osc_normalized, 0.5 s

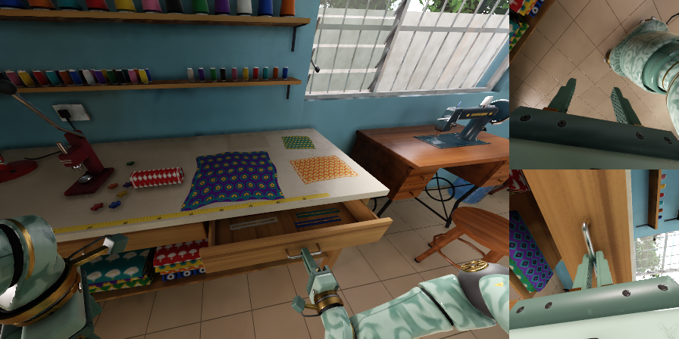R 479 -228 46, 100 0 -8, 8 0 100, 9. L 345 238 199, -7 0 -100, -82 -57 6, 59. Base. Head -10 35. Camera 220 -15 588, 81 -14 -58, -17 -98 0

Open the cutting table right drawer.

[-0.309, -0.007, -0.006, 0.000, 0.000, 0.000, 1.00, 0.000, 0.000, 0.000, 0.000, 0.000, 0.000, -0.08, 0.000, 0.000, 0.000, 0.000, 0.000]
